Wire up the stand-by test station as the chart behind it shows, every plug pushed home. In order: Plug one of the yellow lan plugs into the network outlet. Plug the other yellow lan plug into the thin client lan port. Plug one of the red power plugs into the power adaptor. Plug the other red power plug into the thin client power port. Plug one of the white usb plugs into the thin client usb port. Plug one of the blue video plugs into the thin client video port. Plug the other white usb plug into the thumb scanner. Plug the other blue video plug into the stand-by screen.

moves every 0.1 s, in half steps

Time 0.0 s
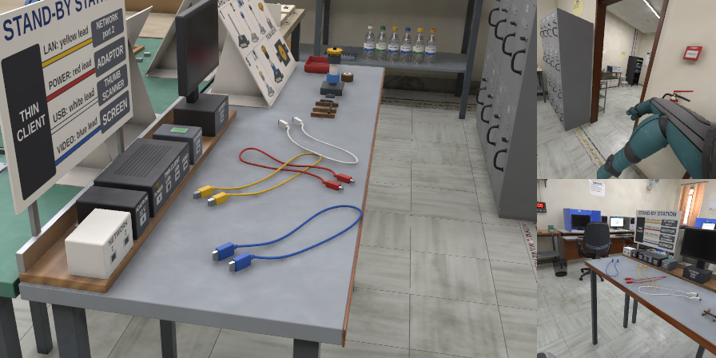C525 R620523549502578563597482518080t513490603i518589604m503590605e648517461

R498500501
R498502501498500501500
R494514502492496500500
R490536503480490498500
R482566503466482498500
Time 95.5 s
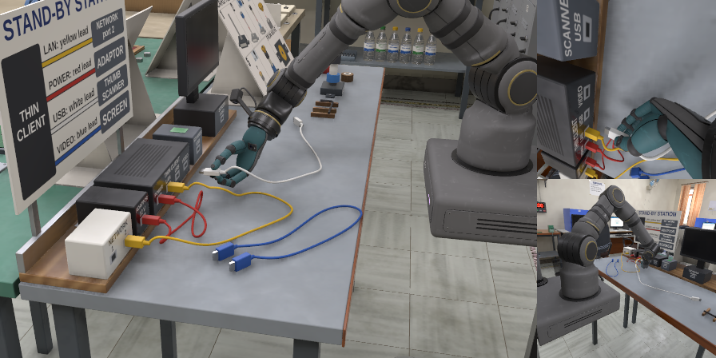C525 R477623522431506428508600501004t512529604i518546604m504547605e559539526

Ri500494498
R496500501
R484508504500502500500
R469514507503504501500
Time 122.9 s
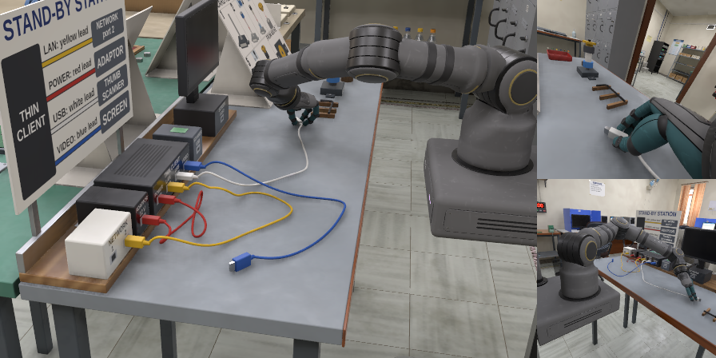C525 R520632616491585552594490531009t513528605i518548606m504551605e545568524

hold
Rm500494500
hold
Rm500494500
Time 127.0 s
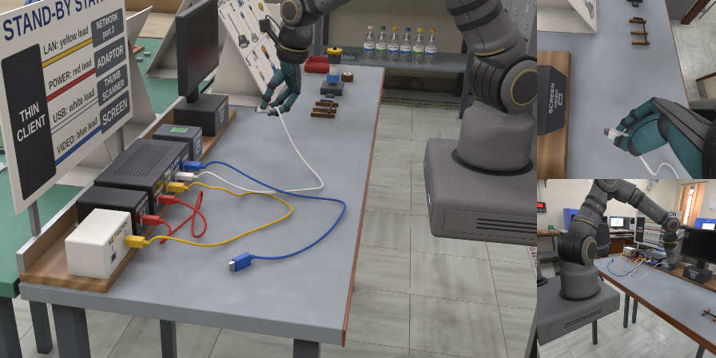C525 R500612576435571475560569541004t512530604i519545605m503547606e571528530

R466510436463480533500
R468512439463480533500
R469514443463480533500
R470518447464480530500
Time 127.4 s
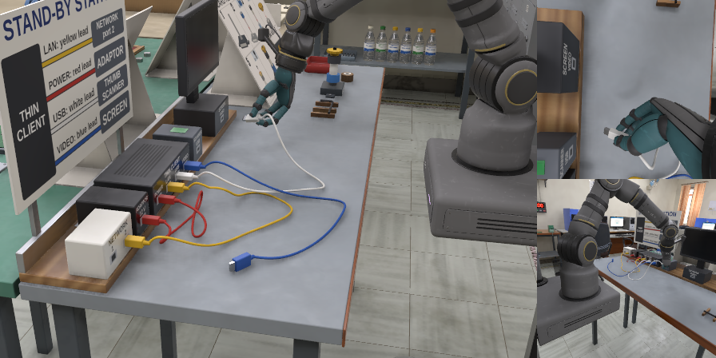C525 R495613566428553455543585531004t513530604i519546605m503547605e572527535

R472520453464478530500
R474524456462478531500
R473530461463480533500
R471536468463480533500
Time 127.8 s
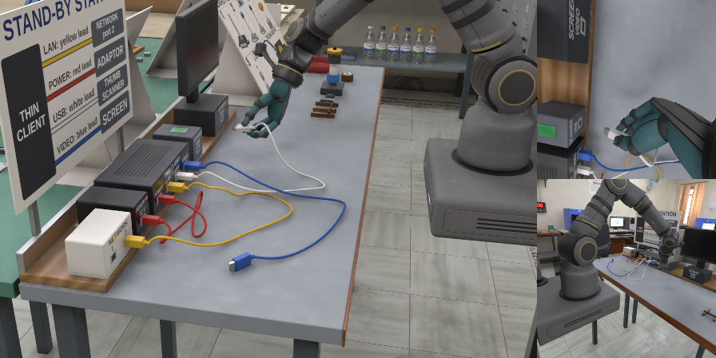C525 R490615557427531438525595518004t513530604i519546605m503547605e569529540

R468540475466482529500
R467546484471484525500
R472542493479490518500
R484530497487494511500
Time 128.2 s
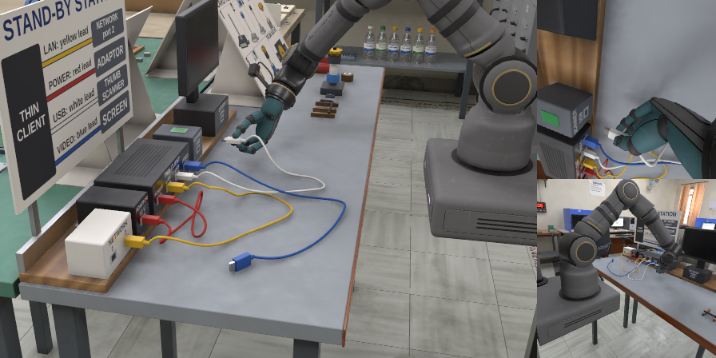C525 R485621554431510429511599504004t513530604i519546605m503547605e561537547

hold
Rt502511496i498492497m500496498
hold
hold
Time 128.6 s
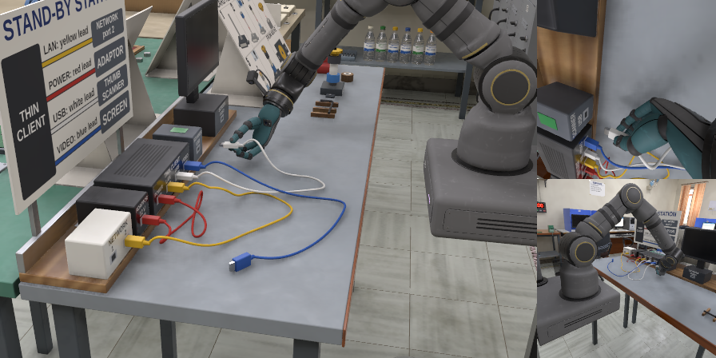C525 R484623554431506428508600501004t513529604i518546605m503547605e559539548

hold
hold
R482508504502498499500e485516495
R464514507503496497500
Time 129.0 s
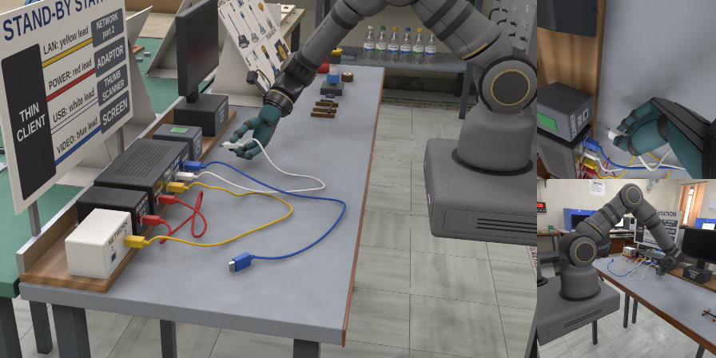C525 R484623554431507428508600501004t513529604i518546605m503547605e559540548

R453518511505496496500
R453516511505496496500
R461512510t502514495i499490496
R469508507t502515494i499489495m501496498
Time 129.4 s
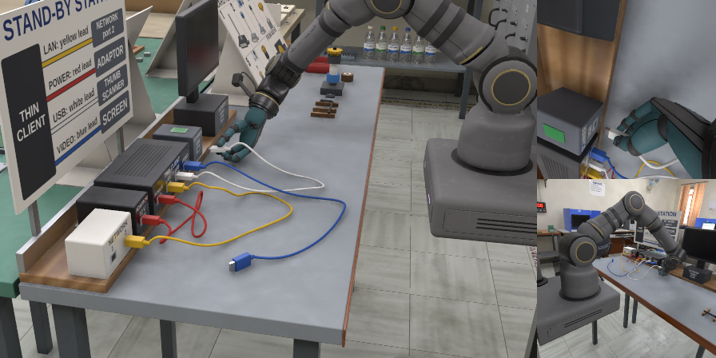C525 R477626555433510426510599504004t513529604i518546605m503547605e555545548

R479504506t502517494i499488495m501495498
Rt501511497i500492497m501497499
Rm500497499
Rt501511496
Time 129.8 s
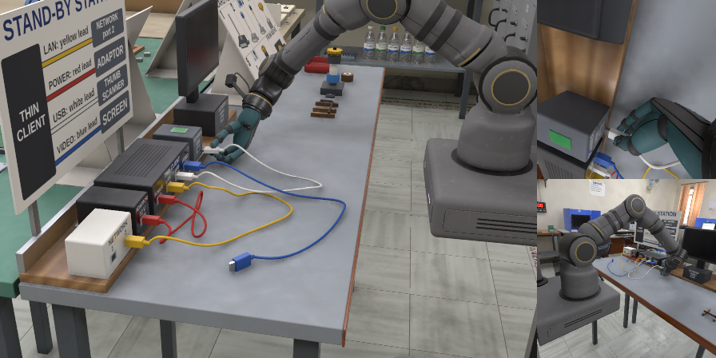C525 R474627556433510426510599504004t513529604i518546605m504547606e553547549

hold
R500498500
hold
R498498501
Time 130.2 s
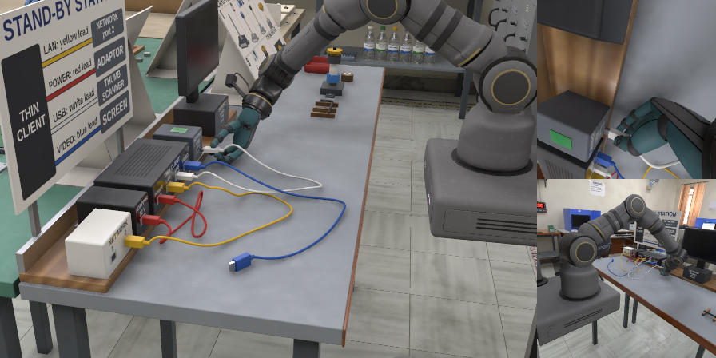C525 R474626556433510426510599504004t513529604i518546605m503547606e553547549

R496498501
R492498503
R491498503
R491500503
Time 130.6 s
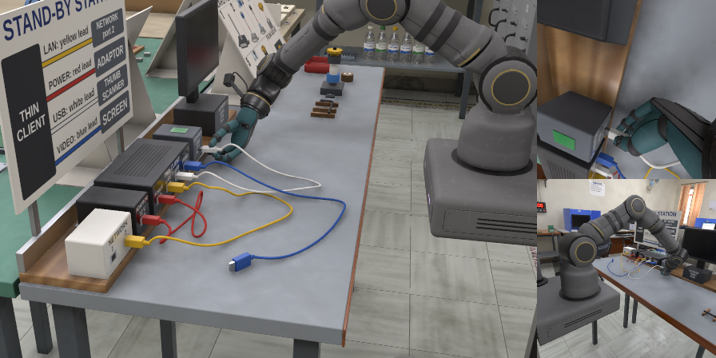C525 R473626556433510426510599504004t513529604i518546605m503547606e553548549

R490500502
hold
Rt503513496i499491496m500496498
Rt503514495i499490496m500495498
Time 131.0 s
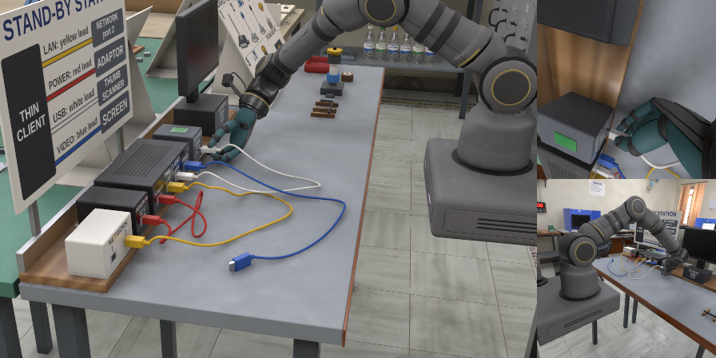C525 R473626556433510426511599504004t512529604i518546605m503547606e553548549

Rt503516494i499489495
Rt504517494m501494498
Ri498489495
Rt504520492i498487494m501493497
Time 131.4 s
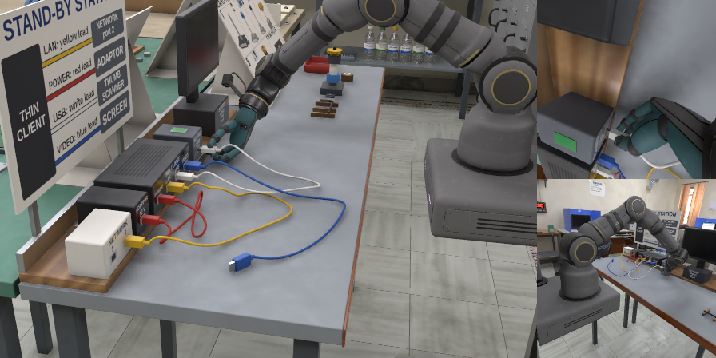C525 R473626556433510426511599504004t512530604i518546605m504547606e553548549

R494498500t505525488i498483491m500491495
Rt505526488
R491496499t505527487i498482491m500490495
R489498500
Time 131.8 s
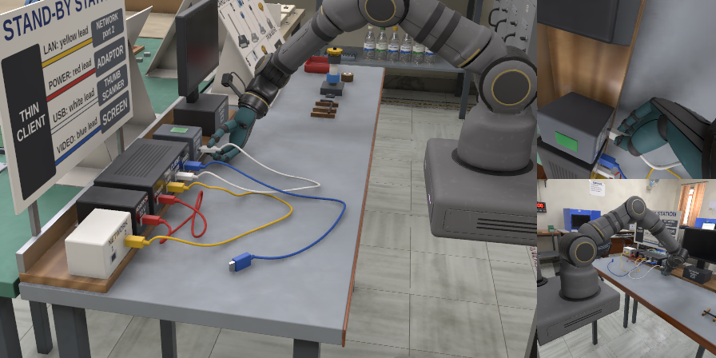C525 R472626556433510426511599504003t512530604i517545605m503546605e553549549

R487496498m501491496
R483498500
R480496499
R480496499
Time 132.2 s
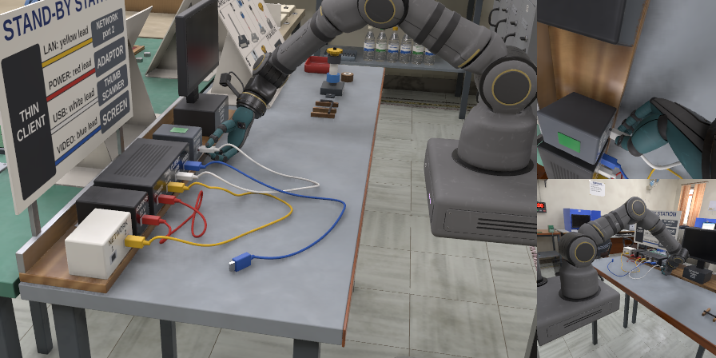C525 R471626556433510426511599504003t511531604i516546605m504547606e552549549

R478496499
R477496500
Rt505525488m500489494
R485496499
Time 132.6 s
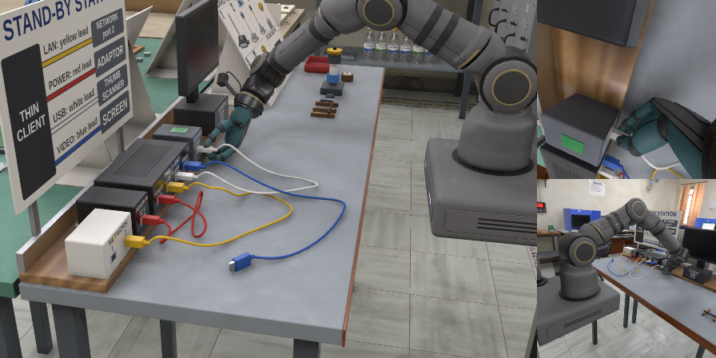C525 R470626556433510426511599504003t510531603i516546605m504547606e552550549

hold
hold
R496498499
R502500499
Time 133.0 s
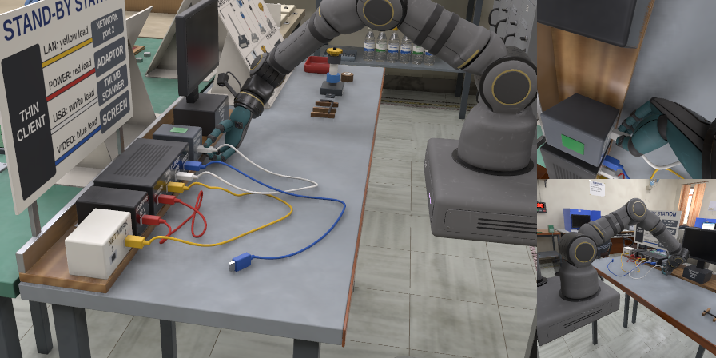C525 R470626557433510426511599504003t510531603i516546605m503547606e552550549

R506500498
R506500500
hold
Rt504523490i500484492m501490495
Rt503518493i500487494m500492496
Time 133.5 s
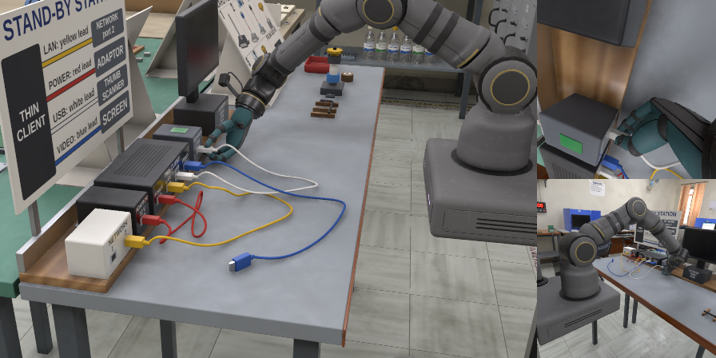C525 R471626556433510426510599504003t511531604i517546605m504547606e552549549

hold
Ri499487495
Rt503522491i500485494
Rt502518493i500488495m501493497
R500498500t501506498i500496498m501498499
R498498501t500499500i499501500m500501500
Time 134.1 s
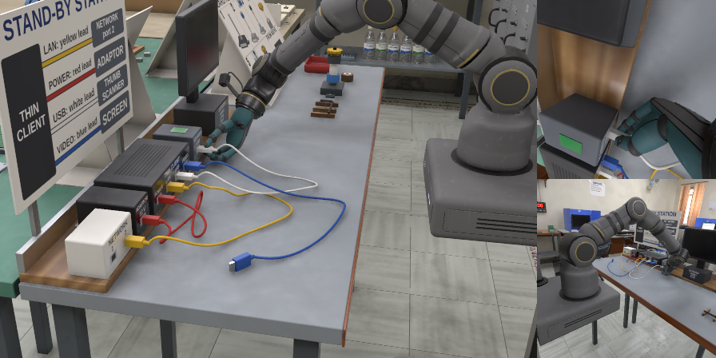C525 R471626556433510426510599504004t511530604i516546605m503547606e552549549

R498496501t500498500i500501500m500501500
Rt500498500i500502500m499502500
R500494500t500498500m500502500
R503492501t501495500i500506499m500507499
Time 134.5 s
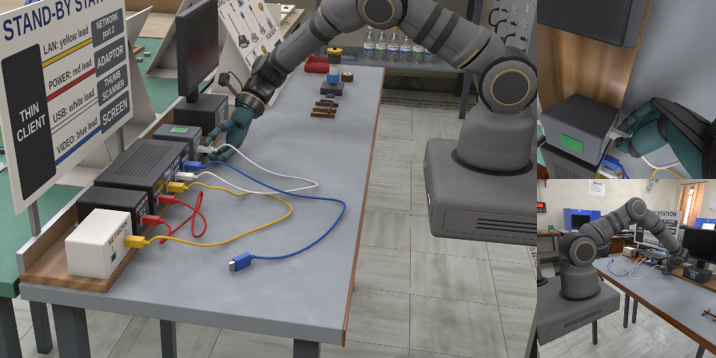C525 R471626556433510426510599504009t511528604i516549606m503550606e552549549

R514490514t501494500i501509499m500509498
R528484526i501509499m500507499
R546468526i501504500m500502500
R554452514503498503500i501500501
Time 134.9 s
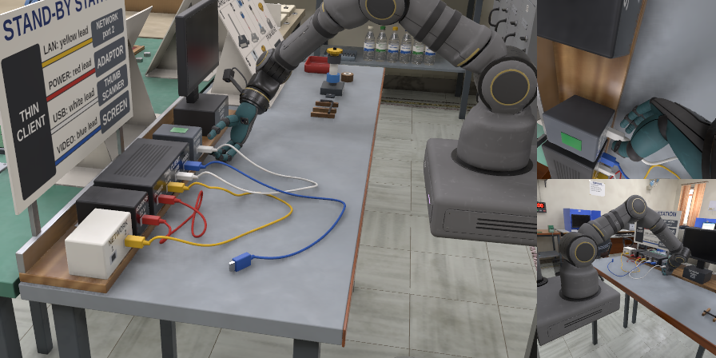C525 R474624559433510426510599504023t512522604i517558605m503558605e554547550

R549450489515494507500t501500501
R538456463528488513500m501499500
R528468441540484515500
R522476426544482516500
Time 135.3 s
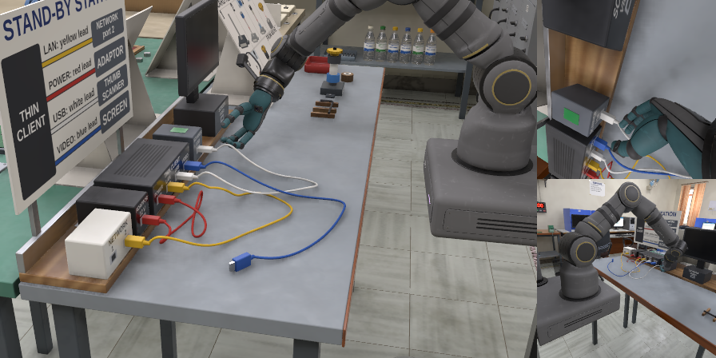C525 R481617555436515425504599516022t513522605i518557606m504557605e561537545

R520480419547482517500
R519482410547480517500e556450442
R520486403547480519500
R523488398547480519500
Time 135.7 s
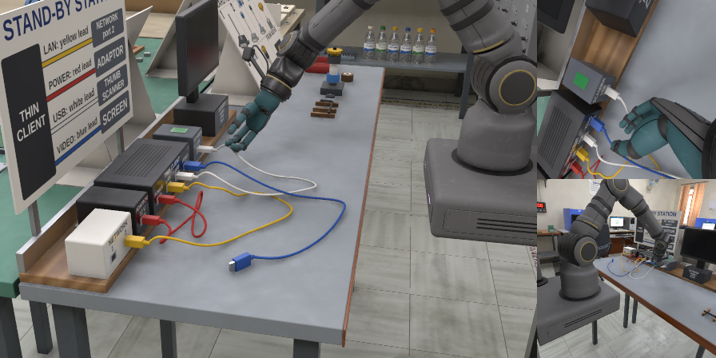C525 R484615542441528424492591540022t513522605i518557606m504556605e569529537

R523490392545482520500
R525490387545482518500
R526492378545482518500
R527494375547482519500
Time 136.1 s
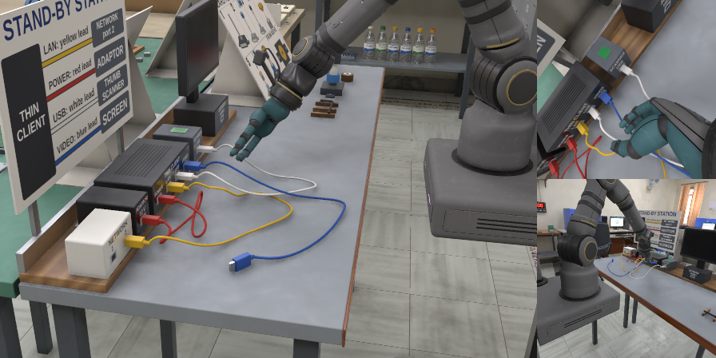C525 R488614525445541427479578559022t513522605i518557606m504556605e579523531

R527496373547482519500
R525498376547482519500
R525500380545482520500
R525500387545482520500
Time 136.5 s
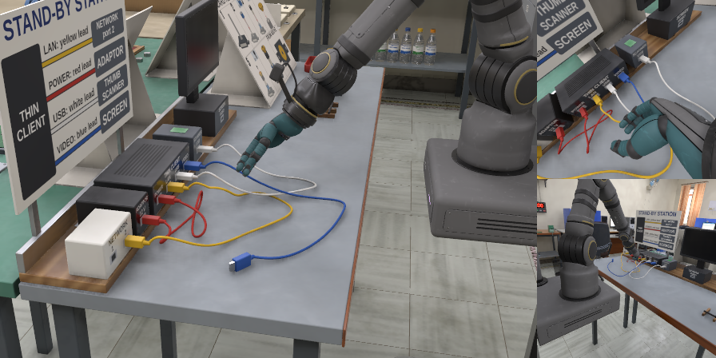C525 R492614506447553434465558574022t513522605i518557606m504556605e584522526

R523502394545482520500
R523502398547482519500
R521504405547482517500
R519508412547482517500
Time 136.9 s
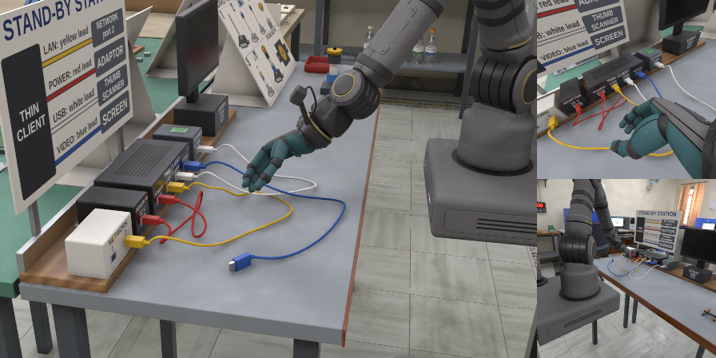C525 R495615490447563443453534581022t513522605i518557606m504556605e585523519

R517512417545482520500
R515516422545482520500
R510520428545482520500
R509526435545482518500
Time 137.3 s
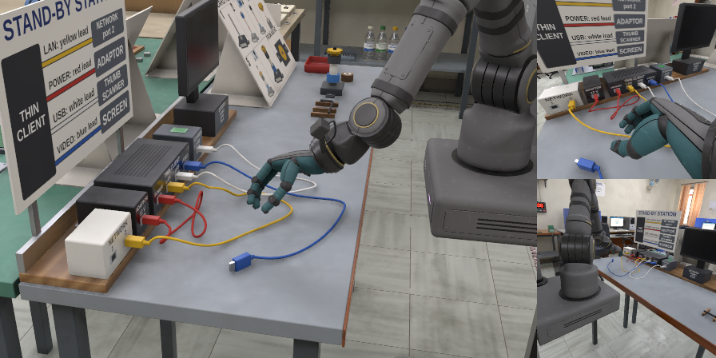C525 R498617477445570454442508581022t513522605i518557606m504556605e583527510

R504534446540484517500
R500540458533486514500
R496532472520492510500
hold
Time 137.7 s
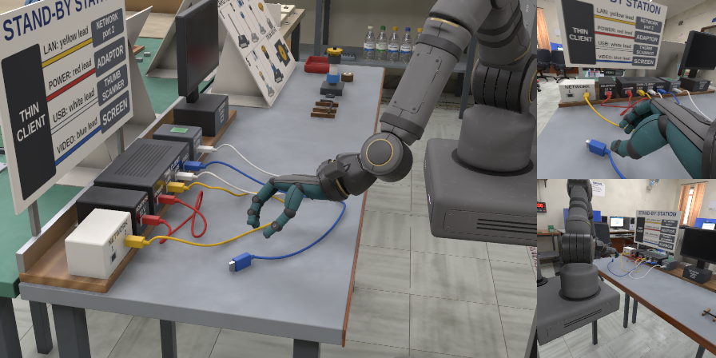C525 R498623470443574464436488576022t513522605i518557606m504556605e580533502

hold
R500502500
hold
hold
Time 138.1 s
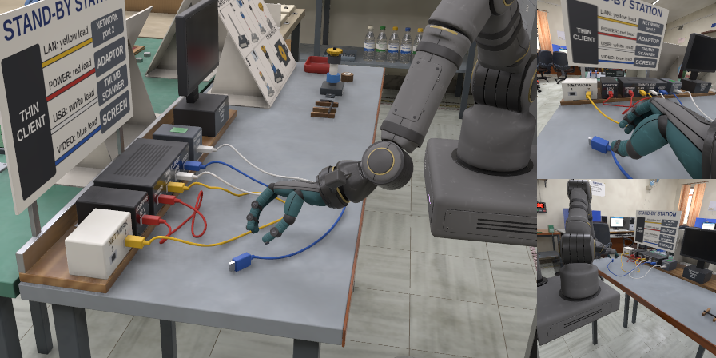C525 R498624469442574465436486576022t513522605i518557606m504556605e580534501

R485510488500498500500
R472522474
R465534468
R469542473
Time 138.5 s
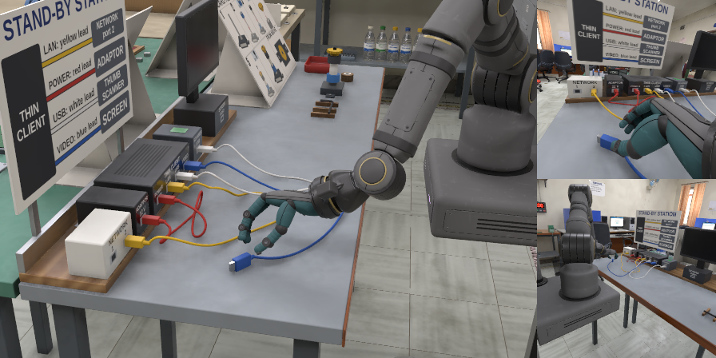C525 R494627465442574465436486575022t513522605i518557606m504556605e577538498

R477540483
R486536490
hold
R497512499
